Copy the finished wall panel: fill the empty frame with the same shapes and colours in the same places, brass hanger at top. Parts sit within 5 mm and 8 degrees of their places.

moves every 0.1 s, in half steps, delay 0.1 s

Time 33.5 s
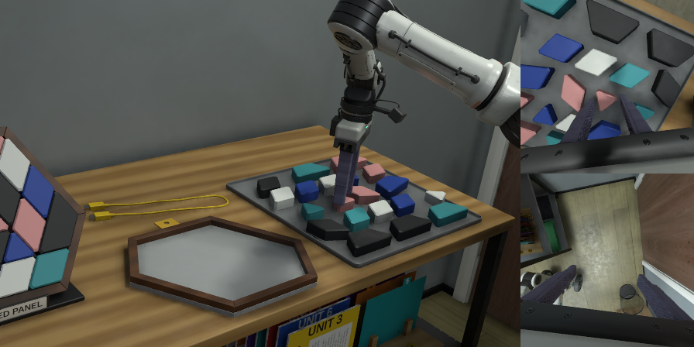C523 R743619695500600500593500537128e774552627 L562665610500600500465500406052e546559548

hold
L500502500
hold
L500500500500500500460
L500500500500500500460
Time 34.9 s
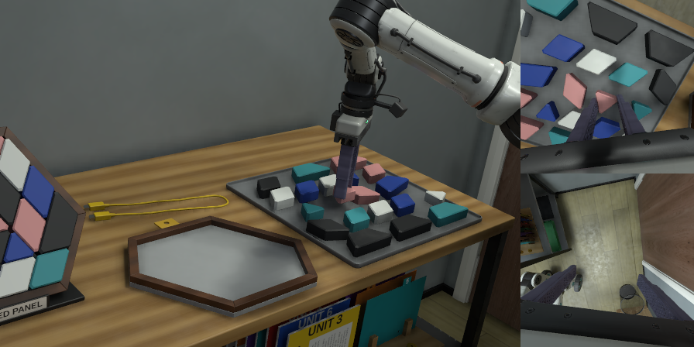C523 R743619695500600500593500537128e774552627 L561661610500600500466500406040e546557546

L432478459500468500500
L416490449500464500500
L410498443498462501500
L408500442498462501500e490536435
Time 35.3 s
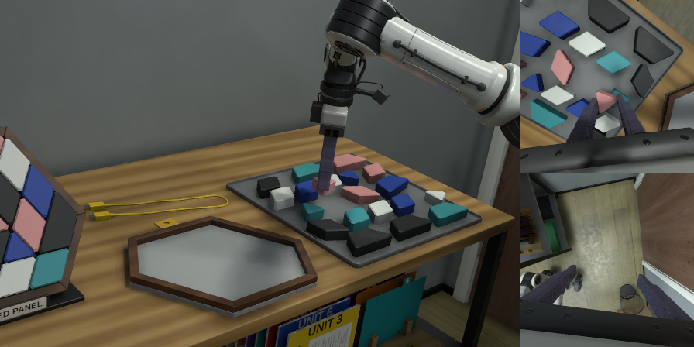C523 R743619695500600500593500537128e774552627 L548655601501600501489501401040e544559531

L408500442498464501500e492542438
L408500442499464502500
L405500444499462502500
L406502442498462501500
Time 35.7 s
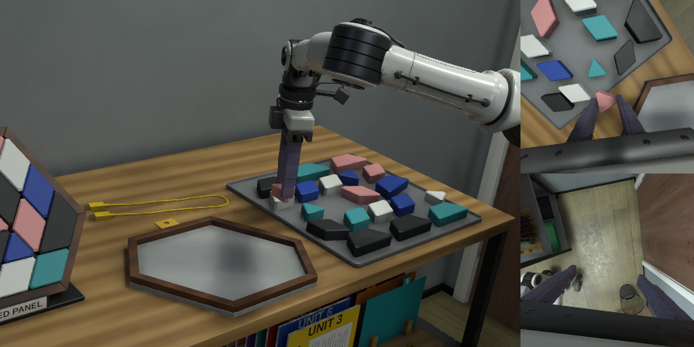C523 R743619695500600500593500537128e774552627 L527655589500600501518501402040e542568517

L406500442498464501500
L409502445499464502500
L413508446499464502500
L425510455499466502500
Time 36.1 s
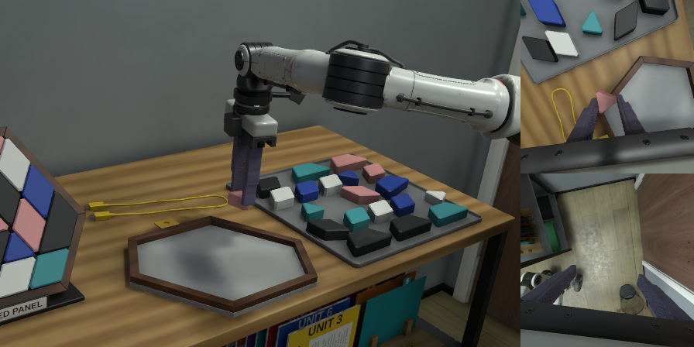C523 R743619695500600500593500537128e774552627 L507656576501600501545500411040e542575511

L445514467498470501500
L465510483498480501500
L485504494499492502500
hold
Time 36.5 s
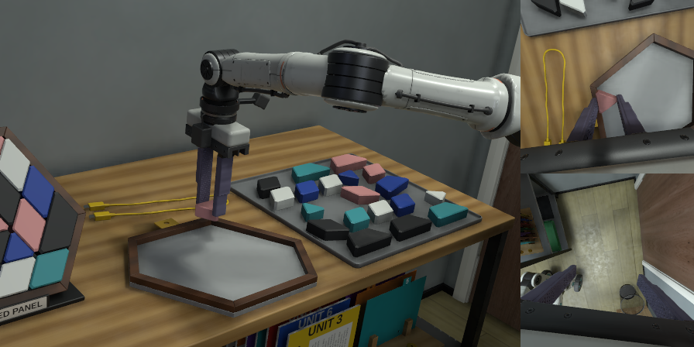C523 R743619695500600500593500537128e774552627 L494658568501600500563499423040e542574513

hold
L499506498
L497514495
L499528496
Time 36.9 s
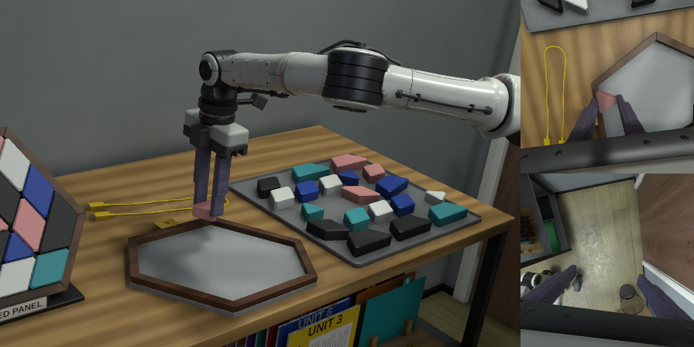C523 R743619695500600500593500537128e774552627 L494658568500600500564500423040e542574513

L499536498
L498530499
L500518500500500500510
L500508500500500500507
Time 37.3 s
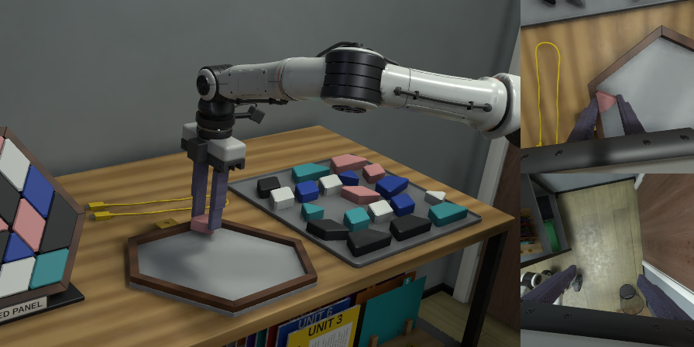C523 R743619695500600500593500537128e774552627 L493665567500600500564500423040e541575514

hold
hold
hold
hold
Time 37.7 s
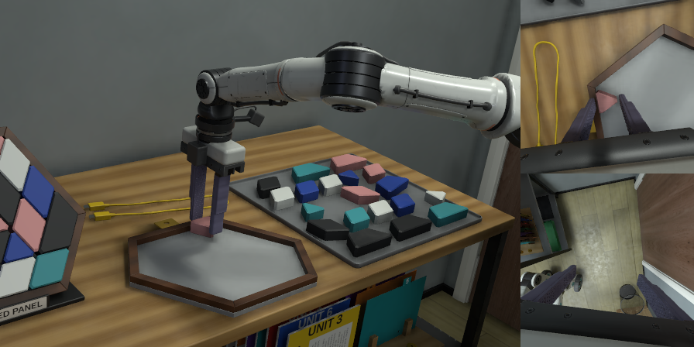C523 R743619695500600500593500537128e774552627 L493666567500600500564500423050e541575515

L502496501
L502482501
L501466502
L511462513
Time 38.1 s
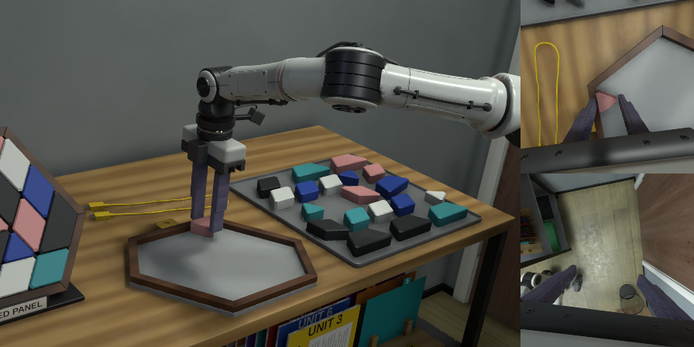C523 R743619695500600500593500537128e774552627 L494666567500600500564500423047e541575514

L526468526500500500511e501498496
L542478544
L556486560
L566492571
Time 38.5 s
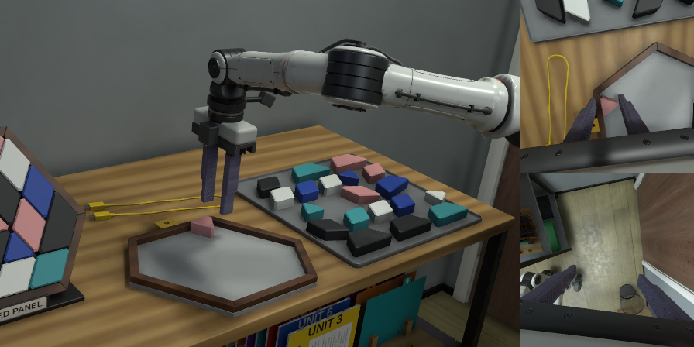C523 R743619695500600500593500537128e774552627 L497658572500600500564500423047e542573514

L569498574
L569500574
L569500574
L571500575
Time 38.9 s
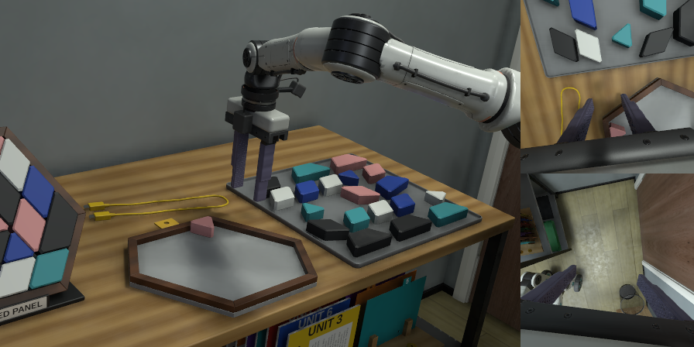C523 R743619695500600500593500537128e774552627 L514657589500600500564500423058e542565524

L569500574
L569498574
L569500574e514486564
L566508571e516494566
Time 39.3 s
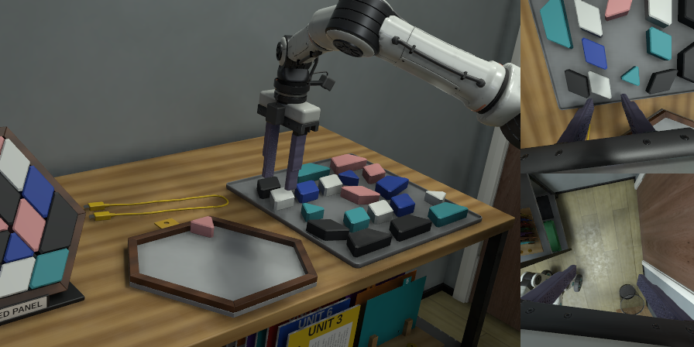C523 R743619695500600500593500537128e774552627 L530657606500600500564500423058e545558539

L561516566e517498567
L546522552
L532524535
L516516517
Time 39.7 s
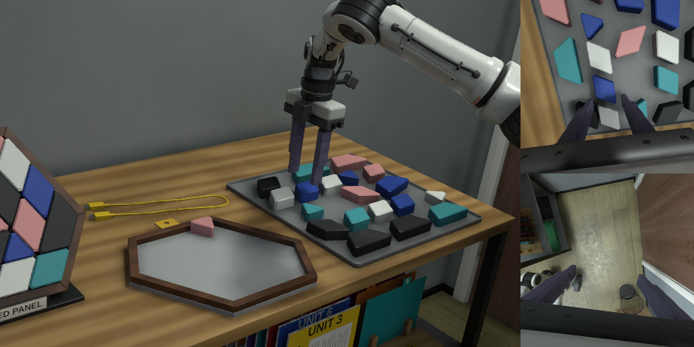C523 R743619695500600500593500537128e774552627 L543660620500600499564500423058e548558554

hold
hold
hold
hold
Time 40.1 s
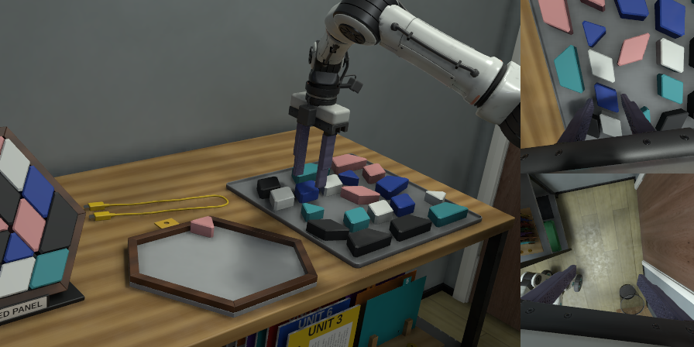C523 R743619695500600500593500537128e774552627 L545662622500600500564500423058e549558556

hold
L499500498
hold
hold
hold
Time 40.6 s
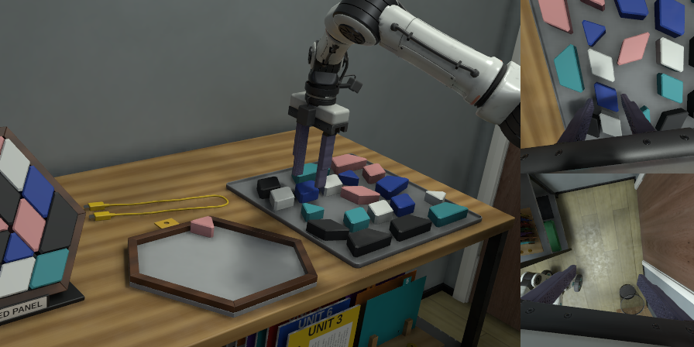C523 R743619695500600500593500537128e774552627 L545662622500600500564500423058e549558556

L499516502
L499530502
L500528500
L500516500
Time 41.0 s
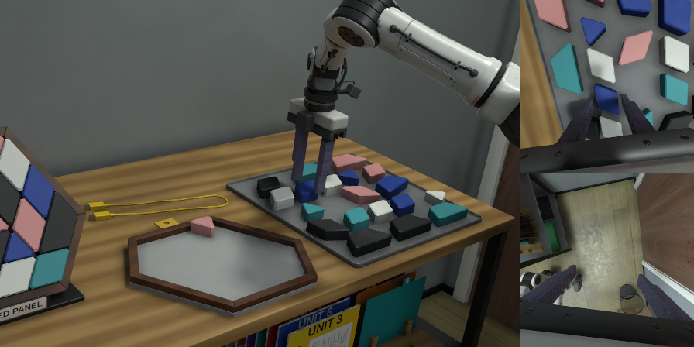C523 R743619695500600500593500537128e774552627 L545666622500600500564500423058e549560557

L500506500
hold
L500502500500500500460
L500500500500500500460
L500500500500500500460
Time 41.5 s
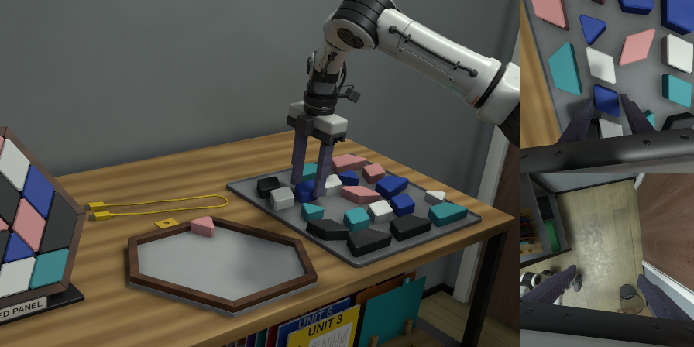C523 R743619695500600500593500537128e774552627 L545668622500600500564500423058e549561558

hold
L500500500500500500460
L500500500500500500490
L500496500500500500490
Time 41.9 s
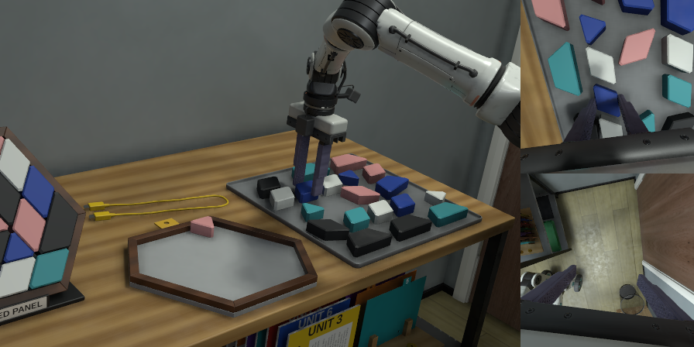C523 R743619695500600500593500537128e774552627 L545668622500600500564500423045e549561558

L500476500500500500490
L499454498
L493448486500490500500
L487458470500478500500
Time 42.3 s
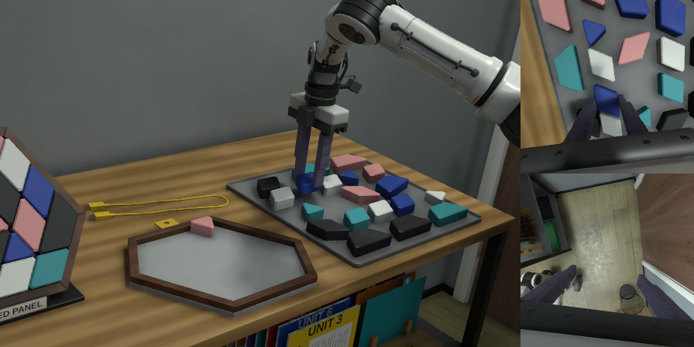C523 R743619695500600500593500537128e774552627 L544661621500600500564500424045e549558556

L476472450500470500500
L466484433498466499500
L463492422498464499500
L462498417498462499500e485510417
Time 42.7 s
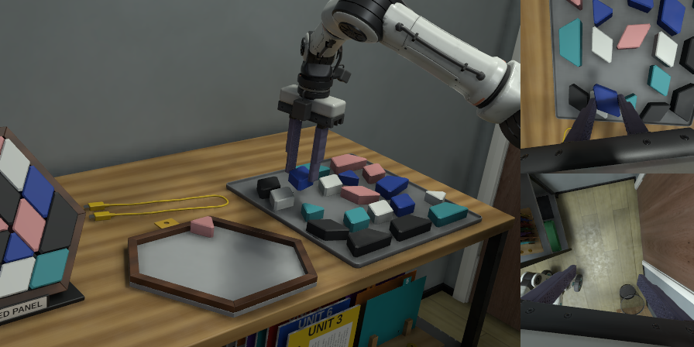C523 R743619695500600500593500537128e774552627 L538655609500600500581500441045e547555544

L462500417500462500500e486520413
L460500417498464501500
L459500419498464501500
L461500419498464501500
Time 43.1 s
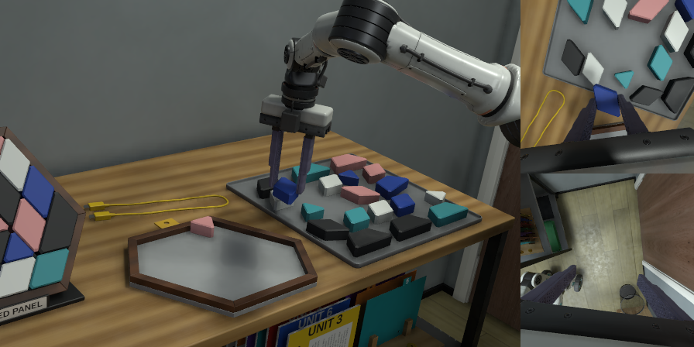C523 R743619695500600500593500537128e774552627 L530655591500600501594500466045e544558525

L463500420498464499500e505528425
L463502420498464499500e514502440
L463504422498464501500e520476458
L462506424498464501500e522464471
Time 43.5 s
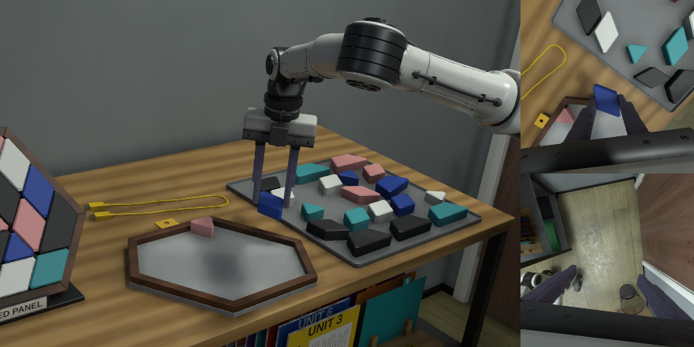C523 R743619695500600500593500537128e774552627 L522656574501600501600499494045e545564508

L471512438498468501500
L480514459498474499500
L489510478500486500500
hold
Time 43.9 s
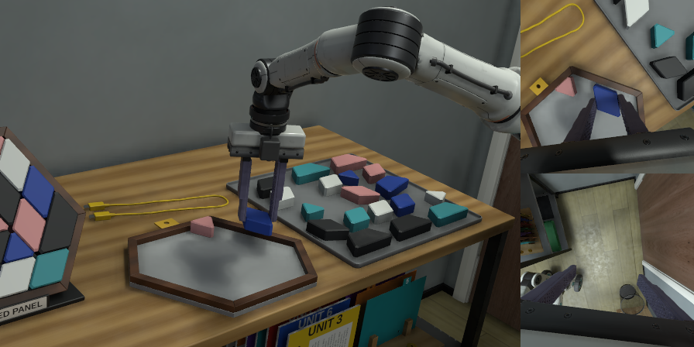C523 R743619695500600500593500537128e774552627 L516658563500600500599500514045e549558503

L500498500499500502500
hold
L500500500
hold
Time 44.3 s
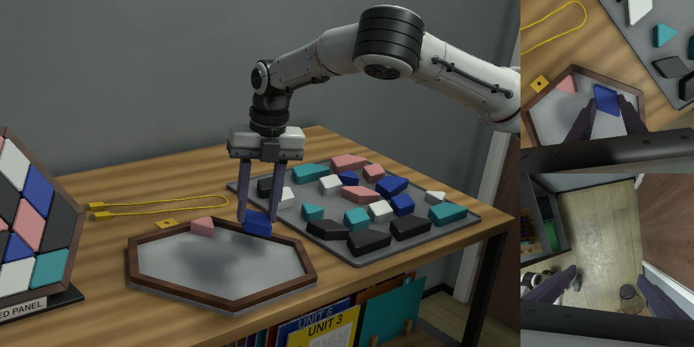C523 R743619695500600500593500537128e774552627 L516658562500600500599500516045e549557503

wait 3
L502500501
hold
L500500500
hold
L500504500
L502508501
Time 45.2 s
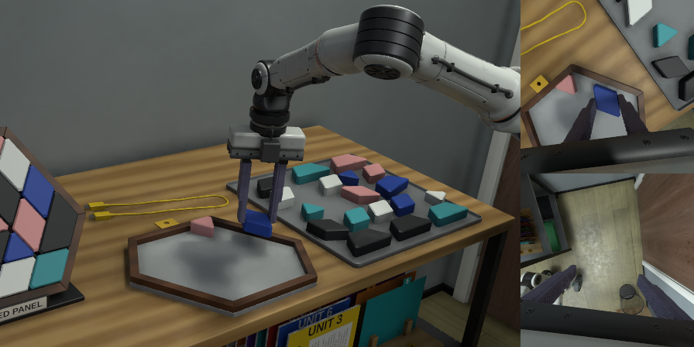C523 R743619695500600500593500537128e774552627 L516658562500600500599500516045e549557503

L502518501
L502530499
L501534498
L500526500
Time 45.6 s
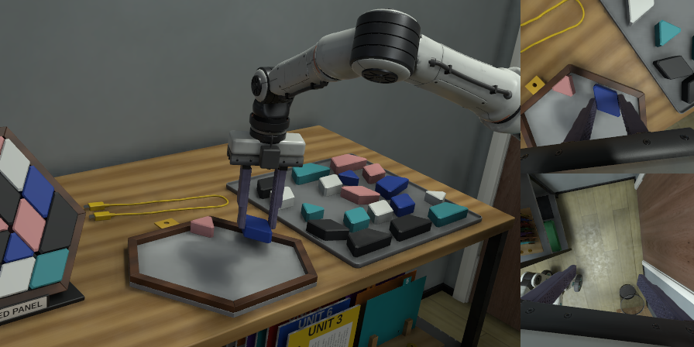C523 R743619695500600500593500537128e774552627 L516662562500600500599500516045e548559503

L500514500500498500510
L500506500500500500507
hold
L500500500500500500500
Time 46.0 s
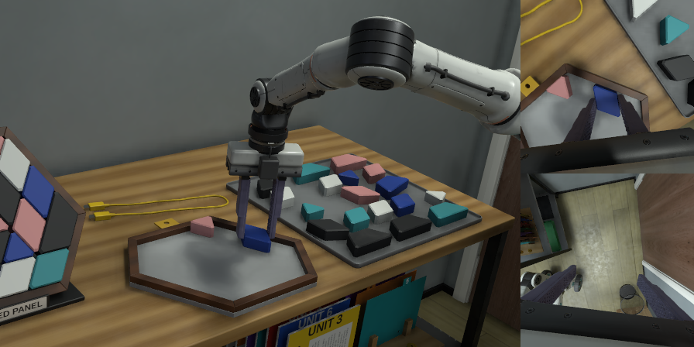C523 R743619695500600500593500537128e774552627 L516666562500600500599500517045e547562504

hold
hold
Le499508496
Le497522487
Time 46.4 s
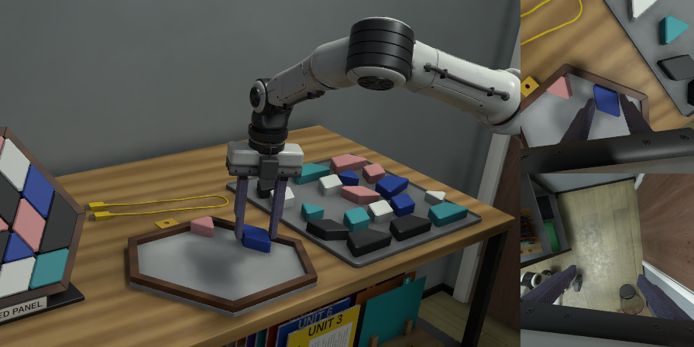C523 R743619695500600500593500537128e774552627 L516666562500600500599500517052e547562504

Le496534482
Le499532481
Le498534485
Le499528487
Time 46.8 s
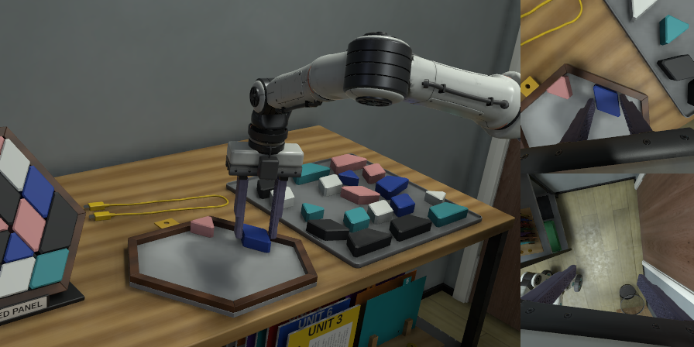C523 R743619695500600500593500537128e774552627 L516666562500600500599500516052e547568500

Le500522492
Le501522490
Le501522490
hold
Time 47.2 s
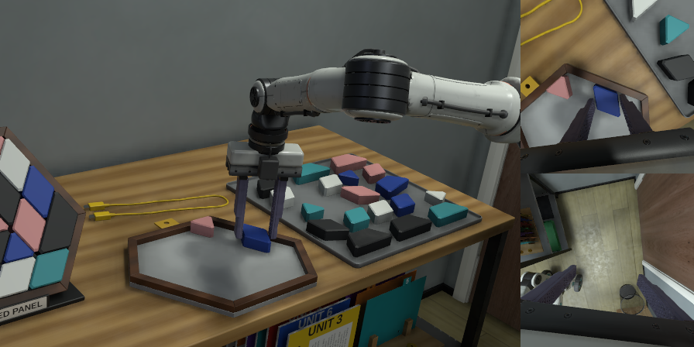C523 R743619695500600500593500537128e774552627 L516666562500600500599500517052e547573498

L500502500e499520496
Le500524494
hold
Le499516496
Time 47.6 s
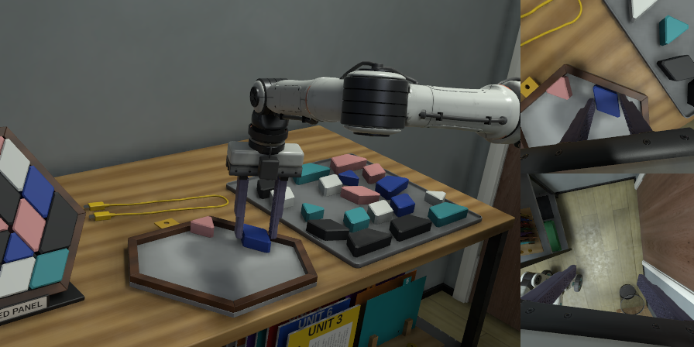C523 R743619695500600500593500537128e774552627 L516666562500600500599500517052e547577496

hold
Le499516498
L500498500
L499480502
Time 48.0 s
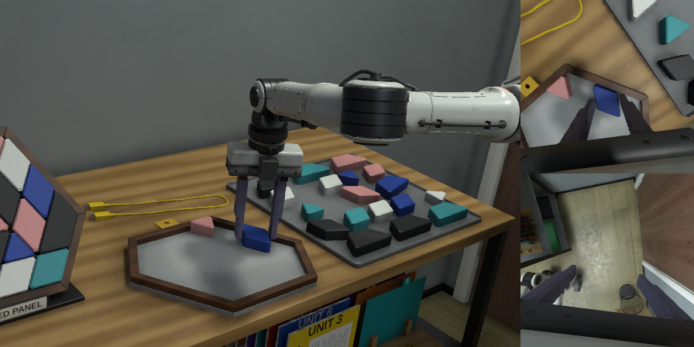C523 R743619695500600500593500537128e774552627 L516667562500600500599500517052e547580496

L502464501
L509462513500506500500
L519468530500514500500
L534478552500520500500
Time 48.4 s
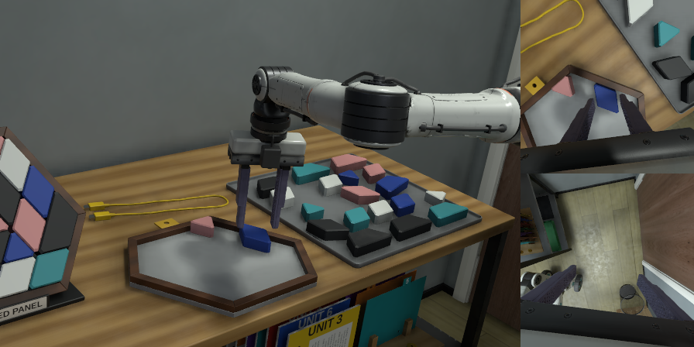C523 R743619695500600500593500537128e774552627 L517661562500600500599500516052e547580495

L546486570500524500500
L555494581498526499500
L556500585498526499500
L558500586500526500500
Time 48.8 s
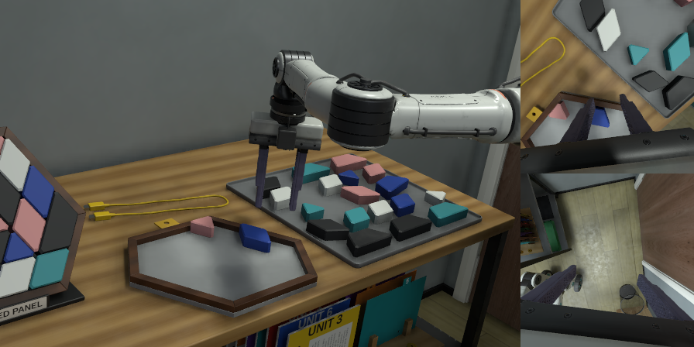C523 R743619695500600500593500537128e774552627 L527657577500600500600500498052e543585504

L558500586501526498500
L557500588500526500500e488520584
L557500588502526501500e494516585
L556498585502526501500e499512582
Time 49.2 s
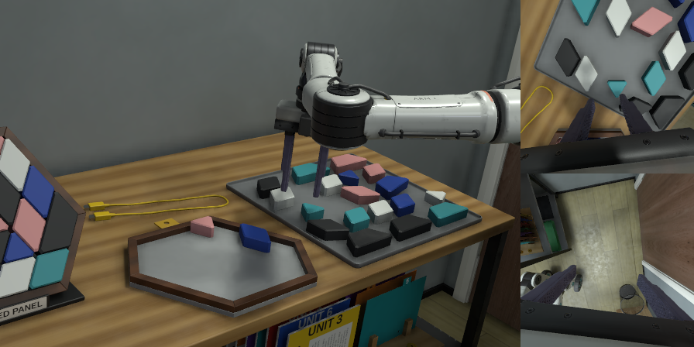C523 R743619695500600500593500537128e774552627 L540657596500600499597500477052e540591522

L558502586501526498500
L557500588500526500500
L558500586500524500500
L558500586502524501500
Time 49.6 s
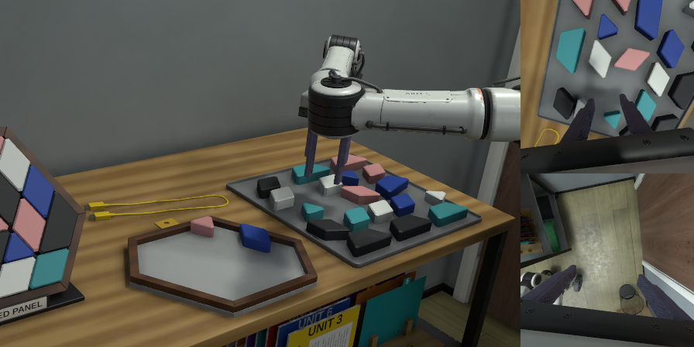C523 R743619695500600500593500537128e774552627 L552657616500600499591500458052e541594542

L556500585502526501500
L555508583502526501500
L552516578502526501500
L539524562502522501500
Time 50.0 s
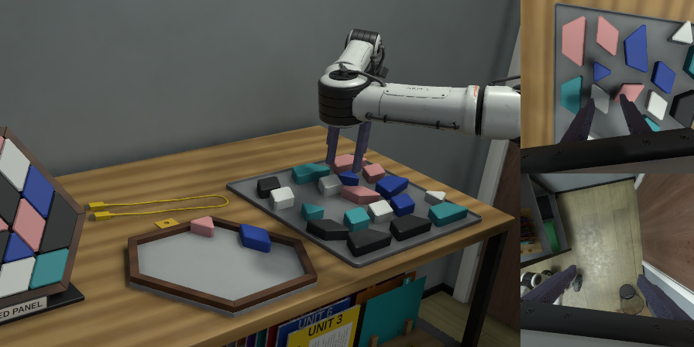C523 R743619695500600500593500537128e774552627 L563657632500600500582500443052e548596562

L526526542500518500500
L515518521
L504506507502504499500
hold
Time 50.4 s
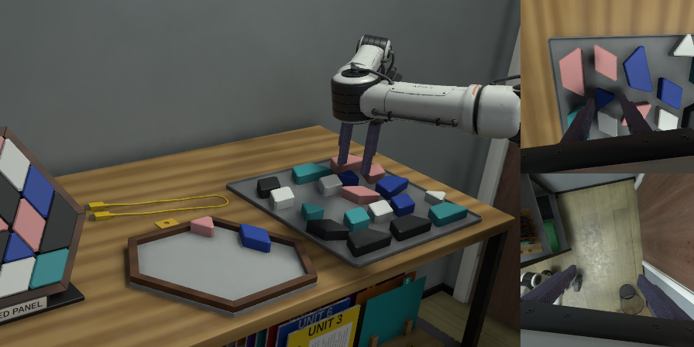C523 R743619695500600500593500537128e774552627 L571662644500600499573499431052e554598572

hold
L498516499
L496530501500502500500
L496526501
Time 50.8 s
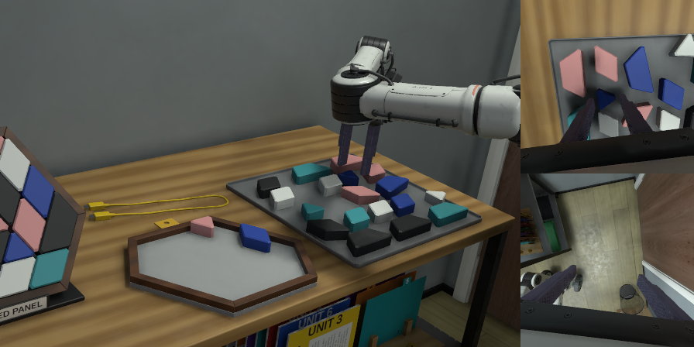C523 R743619695500600500593500537128e774552627 L571664645500600500572500431052e554599572

L498516499
L500508500
hold
hold
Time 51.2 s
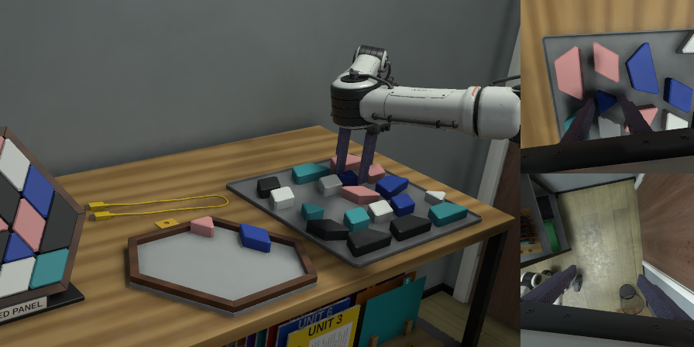C523 R743619695500600500593500537128e774552627 L571668645500600500571500430052e554601572

L500500500500500500460
L500500500500500500460
L500500500500500500460
hold
L500500500500500500460
hold
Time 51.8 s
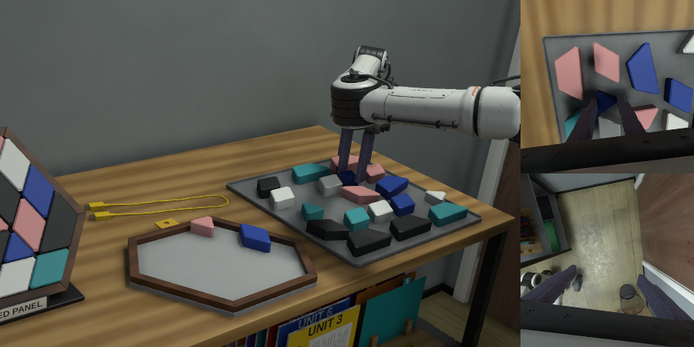C523 R743619695500600500593500537128e774552627 L571668645500600500571500430040e554601572

L500496500
L500474500
L499452498500498500500
L492448483500492500500
L483458462500488500500
